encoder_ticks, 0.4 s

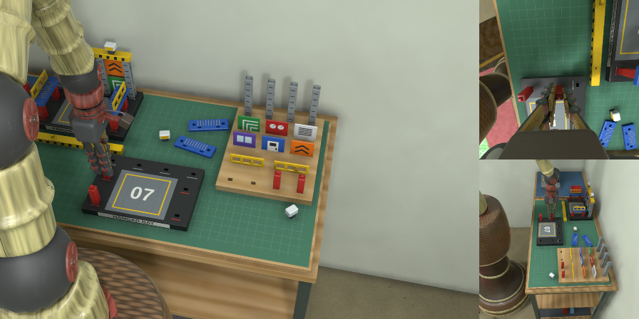R joints -13 14 42 101 0 22 -75, 498 103 79, -1 0 -100, 100 -4 -1, 15. Torso joints 289. Base. Camera -283 -338 1094, 64 10 -76, 16 -99 1
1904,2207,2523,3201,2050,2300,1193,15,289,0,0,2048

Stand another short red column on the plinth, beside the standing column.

1905,2209,2524,3201,2049,2298,1193,27,288,0,0,2048
